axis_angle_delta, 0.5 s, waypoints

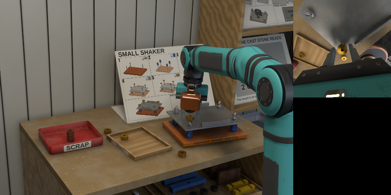R 624 -288 107, 1 0 -100, -80 -60 0, 41. Camera -315 905 762, 65 -67 -36, -71 -71 3

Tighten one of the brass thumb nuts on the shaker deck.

position: 0.0 0.0 0.0; rotation: 0.01 0.01 -1.00 19.9; gripper: 0.0
